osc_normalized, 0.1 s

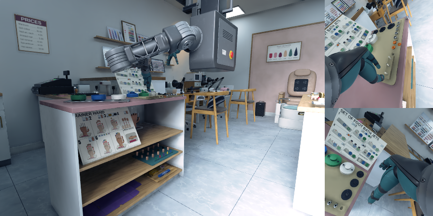R 542 -333 1101, 0 0 -100, 100 0 0, 96, tips 15 -12 123, 21 106 124, 4 106 125, -13 107 122. L 449 78 875, 3 1 -100, -63 78 -1, 12, tips 15 -27 124, 15 -66 125, 7 -43 74, -10 -40 66. Base. Camera -437 950 916, 65 -75 -15, -76 -65 0

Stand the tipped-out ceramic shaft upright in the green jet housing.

[0.000, 0.000, 0.000, 0.000, 0.000, 0.000, -1.00, 0.000, 0.000, 0.000, 0.000, 0.000, 0.000, 0.000, 0.000, 0.000, 0.000, 0.000, 0.000, -0.001, -0.002, -0.017, 0.000, 0.000, 0.000, 0.74, 0.000, 0.000, 0.000, 0.000, 0.000, 0.000, 0.000, 0.000, 0.000, 0.000, 0.000, 0.000, 0.000, 0.000, 0.000]
